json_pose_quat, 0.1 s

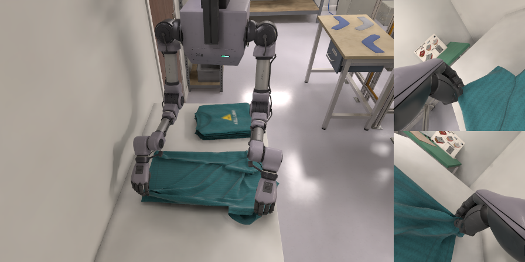R 572 -228 872, 19 3 -98, 97 17 19, 0, tips 16 44 122, 21 59 126, 5 58 126, -11 52 123, -29 51 109. L 596 274 915, 18 -2 -98, -98 10 -18, 0, tips 13 -47 120, 21 -55 125, 5 -56 125, -11 -51 122, -29 -52 109. Base. Camera 1183 217 1868, -71 -21 -67, -23 97 -6
{"right": {"position": [0.572, -0.228, 0.872], "rotation": [0.061, 0.641, 0.762, 0.072], "gripper": 0.000, "thumb": [0.016, 0.044, 0.122], "index": [0.021, 0.059, 0.126], "middle": [0.005, 0.058, 0.126], "ring": [-0.011, 0.052, 0.123], "little": [-0.029, 0.051, 0.109]}, "left": {"position": [0.596, 0.274, 0.915], "rotation": [0.062, -0.666, 0.740, -0.067], "gripper": 0.000, "thumb": [0.013, -0.047, 0.120], "index": [0.021, -0.055, 0.125], "middle": [0.005, -0.056, 0.125], "ring": [-0.011, -0.051, 0.122], "little": [-0.029, -0.052, 0.109]}, "base": [0.000, 0.000, 0.000]}

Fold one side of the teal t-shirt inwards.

{"right": {"position": [0.563, -0.229, 0.881], "rotation": [0.066, 0.640, 0.761, 0.080], "thumb": [0.022, 0.079, 0.100], "index": [0.019, 0.032, 0.113], "middle": [0.005, 0.044, 0.118], "ring": [-0.011, 0.050, 0.122]}, "left": {"position": [0.576, 0.272, 0.932], "rotation": [0.070, -0.659, 0.745, -0.076], "thumb": [0.021, -0.079, 0.100], "index": [0.019, -0.033, 0.113], "middle": [0.005, -0.045, 0.119], "ring": [-0.011, -0.052, 0.122]}}
